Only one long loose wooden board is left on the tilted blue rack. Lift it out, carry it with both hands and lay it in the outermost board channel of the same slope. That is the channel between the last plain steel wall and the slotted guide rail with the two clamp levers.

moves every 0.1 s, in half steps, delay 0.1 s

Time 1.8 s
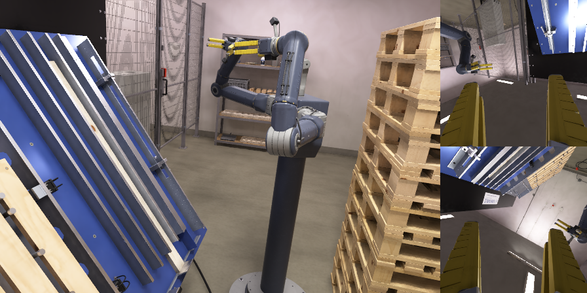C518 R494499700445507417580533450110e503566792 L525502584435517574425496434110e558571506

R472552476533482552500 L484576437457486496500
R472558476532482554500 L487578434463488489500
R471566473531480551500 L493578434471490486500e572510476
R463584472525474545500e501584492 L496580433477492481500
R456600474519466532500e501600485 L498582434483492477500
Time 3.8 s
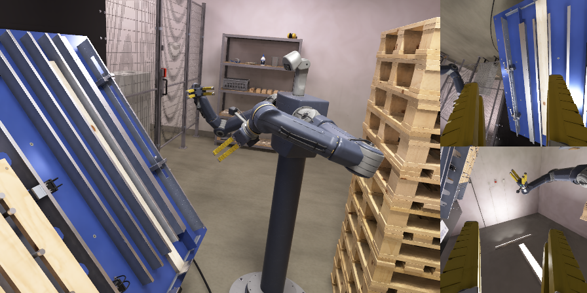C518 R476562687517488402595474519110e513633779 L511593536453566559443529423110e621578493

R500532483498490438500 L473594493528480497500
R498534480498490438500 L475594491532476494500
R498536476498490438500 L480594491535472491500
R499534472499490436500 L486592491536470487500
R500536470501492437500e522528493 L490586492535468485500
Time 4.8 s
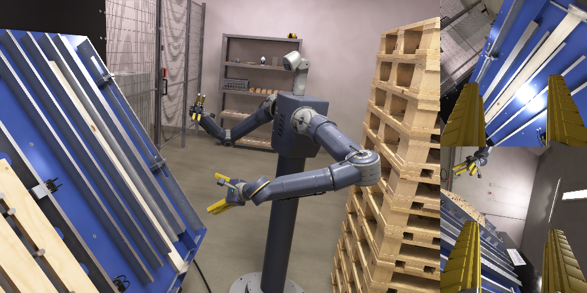C518 R475580673507471405510405530110e524648776 L503638533434539564490580440110e623586494

R495542458501494437500 L496560505533472478500
R494542456499494436500 L497560508533472478500
R492542455499494436500 L496558511533472478500
R493542453499492436500e498502495 L495560513534472476500
R491544452499492436500 L495558515534472476500
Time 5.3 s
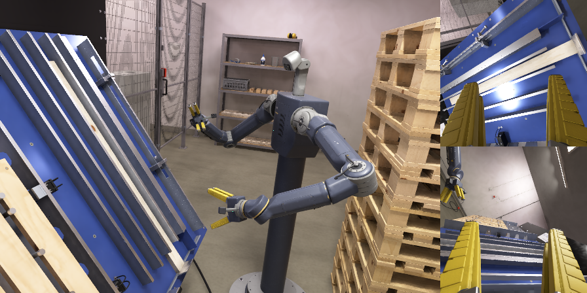C518 R474591661496470405453416529110e526649776 L502655535426534558519593469110e622596495

R490544450497492435500 L494556517531472477500
R488544449496494437500 L492556516531472477500
R486546449496494437500 L490558516531470477500
R487546447496492437500 L488558517530470474500
R484546442494492437500 L487556519528470474500
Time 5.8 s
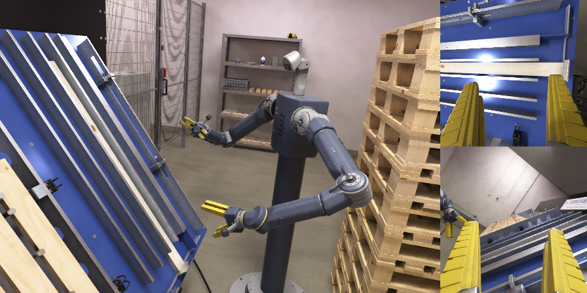C518 R471603648485473405413458525110e522648773 L499670539420534549543590507110e621608498

R482546437495494435500 L486556516528468476500
R480550430495498435500 L484558516528466476500
R479550425496502437500 L482556515526466473500
R476554411496506437500 L479554512524468472500
R473560402500512439500 L480554510524466472500
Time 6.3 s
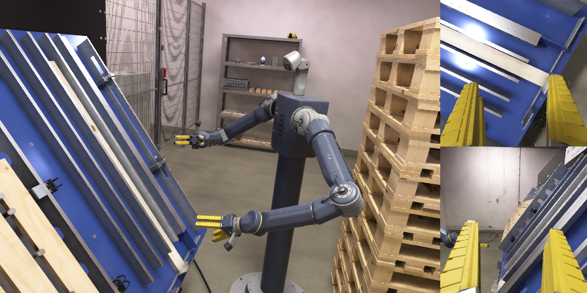C518 R466616630475479406404515522110e511642766 L495685544416542535554572543110e617619502

R475568396508520448500 L479552505522466472500
R477574397516528459500e425444398 L479550505522466472500
R481578396526532469500 L478548503523466472500e468534519
R483580397533534478500 L479550505523468470500e466534520
R483582397540538482500 L479544505521468469500e460528518
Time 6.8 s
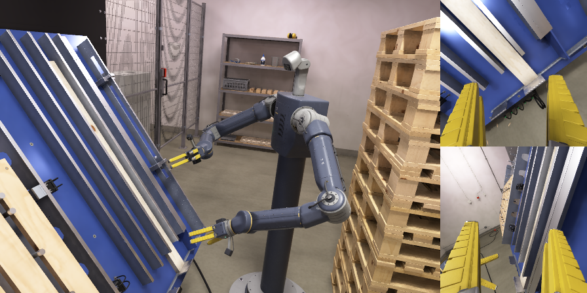C518 R460634603452501412425551541110e494631741 L489699545420557521551545573110e610628506

R481578396541540485500 L480542504521468469500e456522517
R481570392538540482500 L481538506521468469500
R479564391535542478500 L480536508521470469500
R487556404529542476500e549506322 L483530511521474471500
R497546423521538476500e555500348 L488522511517478476500
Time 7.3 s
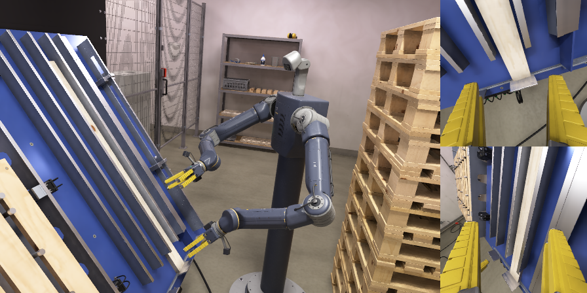C518 R455652578431532435450543575110e494630697 L484709547432572513537518591110e598635511

R505536444514530479500 L490514511513482481500
R509526461510520484500 L493510508509488486500
R507514479505510491500 L498506506505494493500
R505504493501504496500 L499502502
L500500500
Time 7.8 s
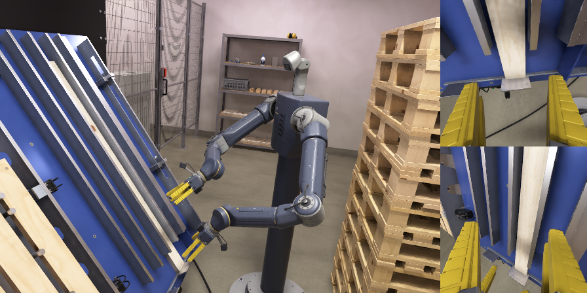C518 R455662561424552461479536591110e505630670 L482714549443581513523500597110e591637513

R500500500
R497500501500500500470 L497502501500500500478
R489506500 L481520506502500507500
R480514502 L462540512504500514500
R474522502503500499500 L448556516504498518500
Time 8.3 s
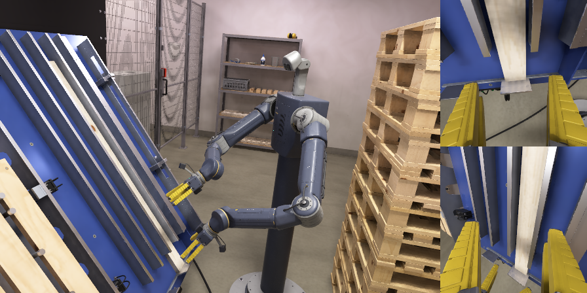C518 R454663561424553462480537591105e505630670 L479717550441579514522500597110e591639515

R471524505 L439558517502498518500
R472522503502502501500 L443552516502500511500
R475520504e498490495 L451540513502500507500
R485514501 L466526507
R489508502 L480516504
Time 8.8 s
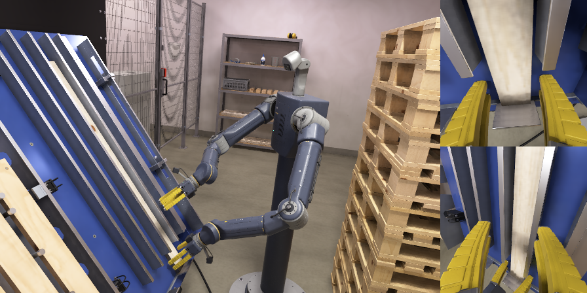C518 R447669562424553464481535592081e505629669 L465730554433572516522499597089e581649526

R496504501 L491506501
L497502501
hold
L500500500499500502460
L500500500499500502460
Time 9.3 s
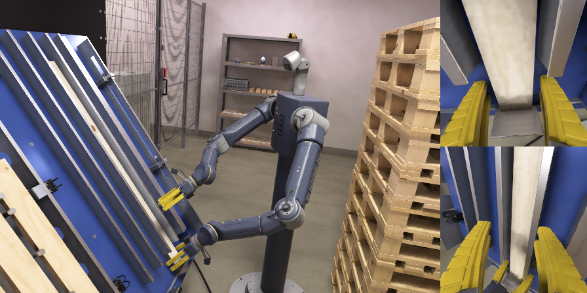C518 R446670562424553463481535592081e505628669 L463731554432572515522500598089e579650528

L500500500500500500460
hold
L498500499500500500460
L497502501500500500460
L497502501500500500460
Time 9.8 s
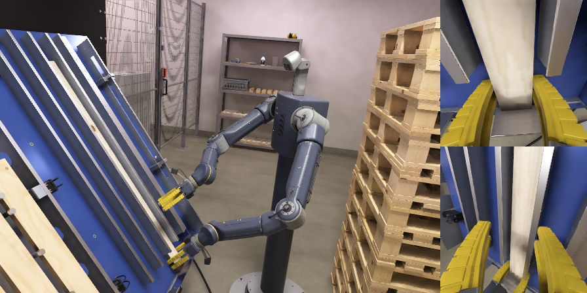C518 R446670562424553463481535592081e505628669 L463731554432572515522500598065e579650528

L497502501500500500490
L497502501500500500490
L497502501500500500490
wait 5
L514488496494494498500
L531470490486484497500
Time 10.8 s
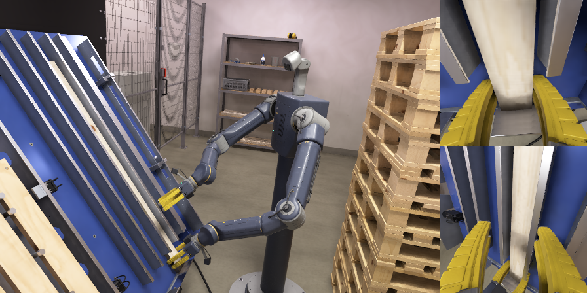C518 R446670562424554463481535592081e505628669 L464731554432572515521500598064e579650528

L546458482475470500500
R499500497 L550454477463458504500
R496500486 L553448476458452506500
R495500473 L553446474458454506500
R496500469 L545452480472470503500
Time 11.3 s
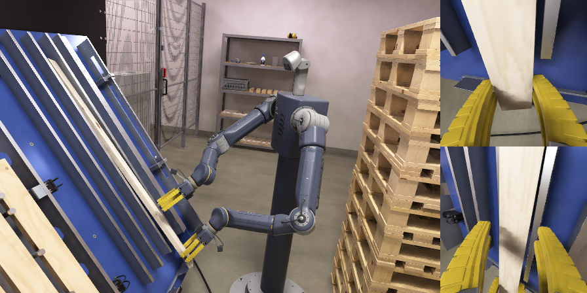C518 R446670560424554463481535592081e505628667 L477720549434571474490526596064e595663537

R495500479500500500460 L534462488487486500500
R498498489500500500460 L517476495
R499498496500500500460
hold
hold
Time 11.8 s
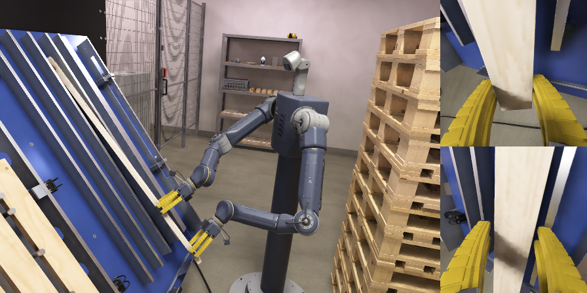C518 R445670556424554464481535592081e508625661 L483714547438568461481535592064e601668542

R500500500500500500460
R499500502500500500460
R499500502500500500490
R499500502500500500490
R500500500500500500490
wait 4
R507498498501500503500 L503498499501500503500
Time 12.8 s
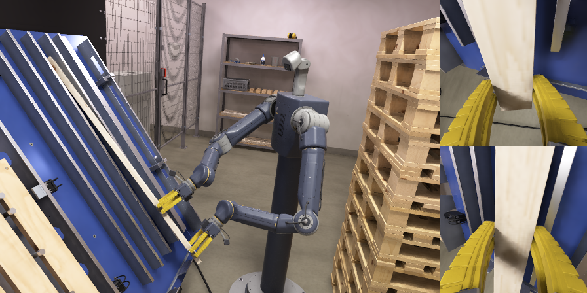C518 R445670556424554464481535592064e508625661 L483714547438568461481535592064e601668542

R513494494502500505500 L504498499502500507500
R522488491503498510500 L505498498503500510500
R532482494504498512500 L506500502504500512500
R536480512508502513500 L510500520508504513500
R539480535511508510500e499520521 L512498544511508510500e520498496
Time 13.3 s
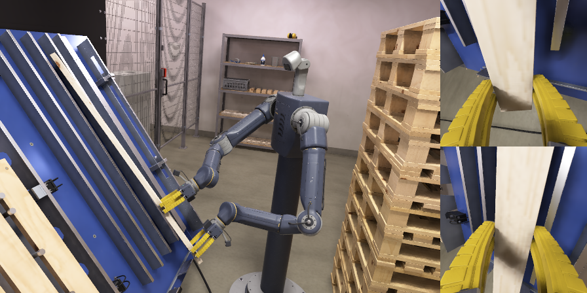C518 R448668556421550465480532592065e509627661 L484714548433564463480532592064e605667542

R535486565515514505500e495528534 L510502574515514505500e511498498
R526496590517520500500e498540544 L511504595519522500500
R518502601518522498500e503546546 L511504608520524498500
R516502601520522498500e508548543 L511506610520524498500
R516504601520522498500e513548541 L510508611520522496500
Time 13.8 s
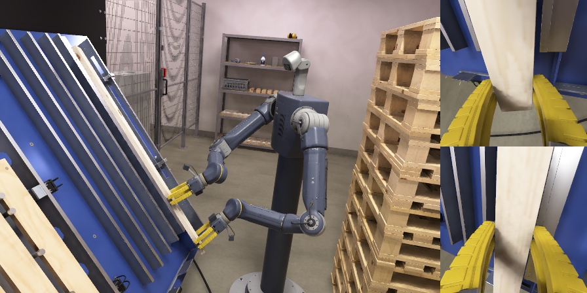C518 R454666574416551483492521598064e509636671 L487715566428566480492521597064e608668542

R516506601518522498500e518550538 L511508610518524496500
R511508603518524498500e524550536 L509508609518524496500
R510508599518524496500e527548531 L507508606520524496500
R508506581517522495500 L506506587518522496500
R508504556514518496500 L504504563516518497500
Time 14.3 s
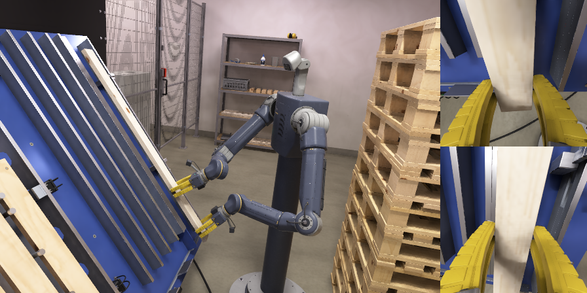C518 R457668601416554508513505599064e513648682 L490717594428570505512505599064e605670545

R505502527509510499500 L501502532509512499500
R506498508
L497500501502502501500
L497500501
R503498497 L497502501
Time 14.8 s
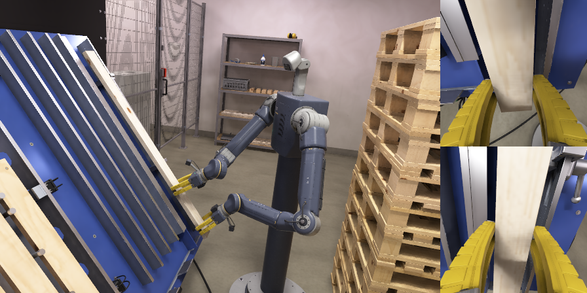C518 R457669609418555519521498598064e517652683 L490717603430570516521499598064e603669544

R494504498 L490506503
R485510501 L479512505501500498500
R471520505501500498500 L468520508
R464526506e475480510 L461526510501500498500
R459530507e473476512 L454532511
